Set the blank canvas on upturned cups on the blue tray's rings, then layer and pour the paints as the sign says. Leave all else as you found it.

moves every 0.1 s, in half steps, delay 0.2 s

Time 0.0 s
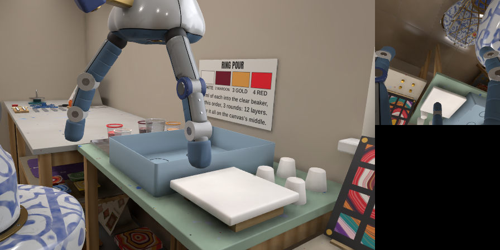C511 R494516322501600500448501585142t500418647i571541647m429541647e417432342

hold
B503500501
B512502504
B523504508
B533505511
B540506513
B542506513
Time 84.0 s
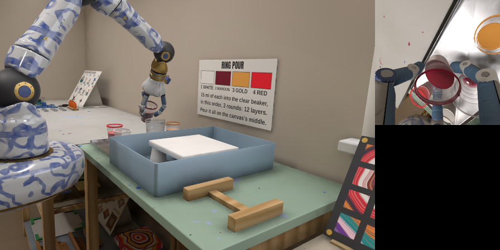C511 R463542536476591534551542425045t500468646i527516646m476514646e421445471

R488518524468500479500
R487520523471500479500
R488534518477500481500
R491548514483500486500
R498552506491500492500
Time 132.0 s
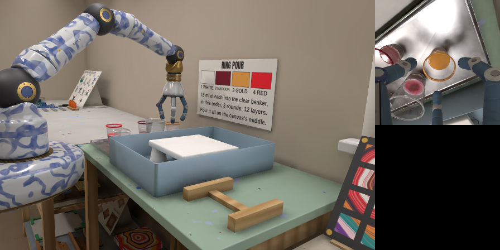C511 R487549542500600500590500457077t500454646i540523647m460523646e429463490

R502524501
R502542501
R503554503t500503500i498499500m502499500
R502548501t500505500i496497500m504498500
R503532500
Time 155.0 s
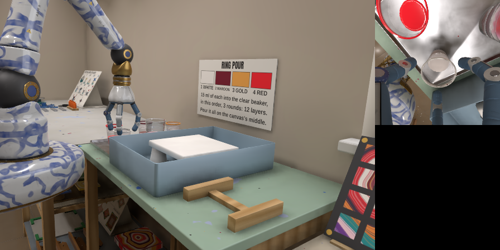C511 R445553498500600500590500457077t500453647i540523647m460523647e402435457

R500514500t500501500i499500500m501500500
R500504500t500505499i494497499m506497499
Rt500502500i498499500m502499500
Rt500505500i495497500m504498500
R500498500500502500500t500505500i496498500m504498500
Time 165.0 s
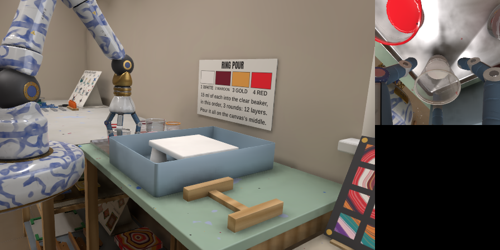C511 R446561498500600500590500457076t500454647i540523647m460523646e404437463

hold
R500486500
R500470500
R500446500
R503426505500502500500
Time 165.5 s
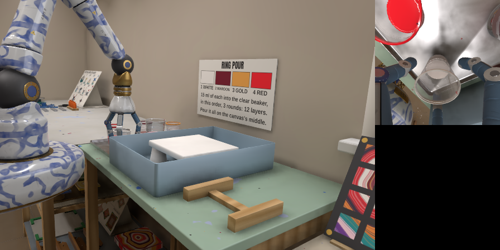C511 R446560498500600500590500457077t500453647i540524647m460523646e404437462

R510420526500510500500
R517428555500518500500
R524454584499528502500
R530480599499534502500
R532494606500536500500
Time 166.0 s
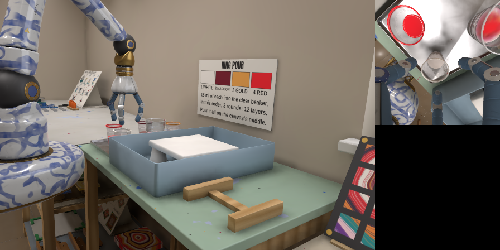C511 R448542504500600501587500451077t500453647i540524647m460523646e400435455

R531496608501536498500
R531500608501536498500
R532508600500534500500
R524528576500526500500
R515544548503516500500
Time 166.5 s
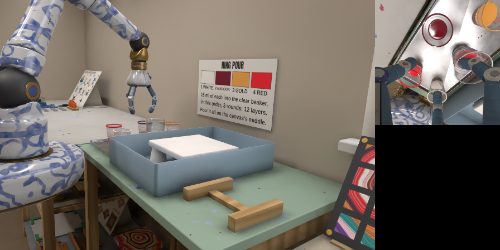C511 R456539530500600500567500426077t500453647i540524647m460523646e405443476

R507544523
R502534507501502498500
R500518500
R500506500
hold
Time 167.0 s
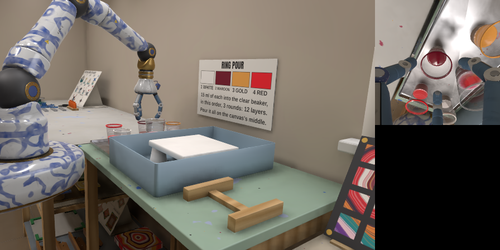C511 R459548542500600500557500418077t500453647i540524647m460523646e409452487

hold
R500510500
R500522500
R500542503
R499554504t500503500i498498500m502499500
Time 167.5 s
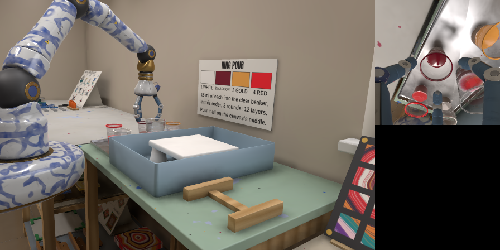C511 R459549542500600500557500418077t500453647i540524647m460523646e409452488

R499548502t500505500i496497500m504497500
R500532500t500505500
R500514500t500504500i496498500m504497500
R500506500502502501500t500504499i495497499m505498499
Rt500502500i498499500m502499500
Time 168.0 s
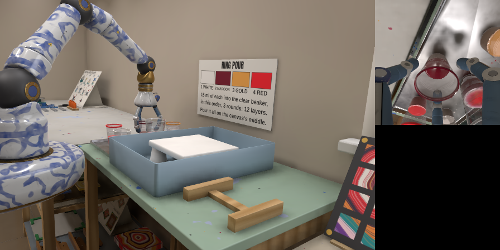C511 R459560543500600500557500418070t500457647i537522647m463521646e411456492

R500498500500500500500t500503499i496498499m503498499
Rt500507499i493496498m507496499
Rt500504500i496498500m503498500
Rt500504501i497498501m503499501
Rt500503501i498498501m503499501
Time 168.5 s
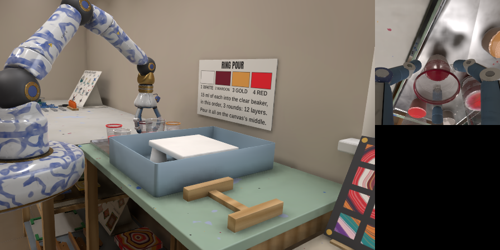C511 R459561543500600500556500417057t500463646i531518646m468518646e411456492

Rt500504500i496498500
Ri496497500m504498500
Rt500500499i501500500m504497500
Rt500503499i498498499m502498499
Rt500507498i493496497m506497498
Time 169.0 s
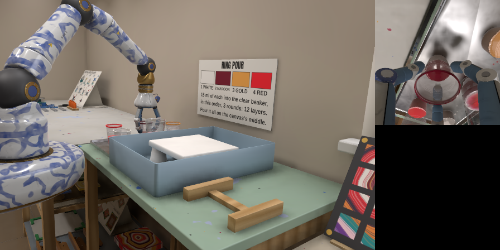C511 R459561543500600500556500417049t500467647i528517647m472516647e411456492

Rt500510498i488493496m509495497
Rt500510497i488493496m510494496
hold
hold
R500488500
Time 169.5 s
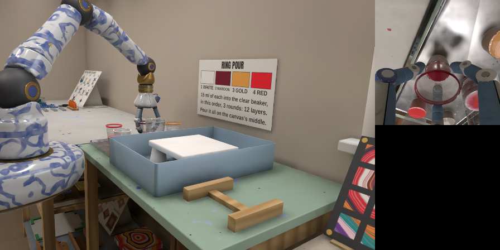C511 R459561543500600500556500417046t500469646i527516646m474515646e411456492

R500474500
R500456497504500501500
R502444494507500503500
R506442487515500510500
R508452483523500516500
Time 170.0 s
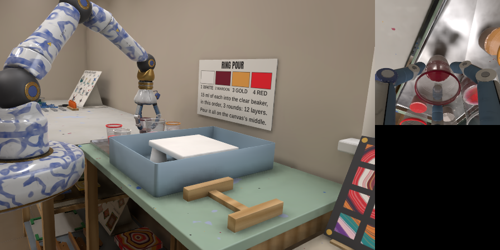C511 R459556543500600501557501418045t500469646i527516646m474515646e410454490

R512466479528500520500
R512478479529500521500
R512482479531500522500
R512482476531500522500
R512484476531500522500
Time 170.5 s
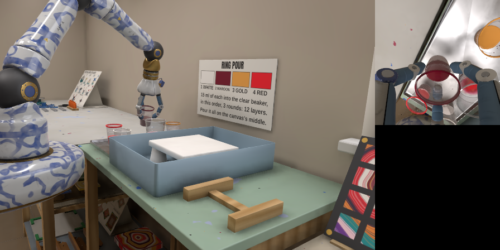C511 R461545539486597521555525420045t500469646i527516646m474515646e415447478

R513484477531500522500
R512484479532500521500
R510486478532500521500m510495497
R511488480532500521500e534510486
R510490485531500522500e538516492
